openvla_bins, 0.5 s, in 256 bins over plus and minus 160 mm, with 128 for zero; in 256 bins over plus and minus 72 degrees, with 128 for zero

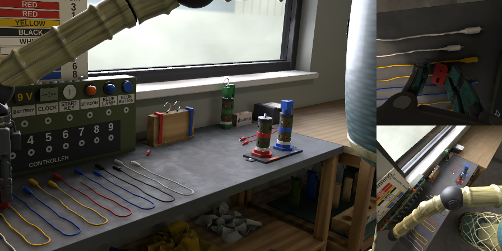R -414 142 927, -5 97 25, -37 -24 90, 44. Base. Camera 423, 5 -97 -24

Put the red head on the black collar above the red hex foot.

128 128 128 128 127 128 16 128 128 128
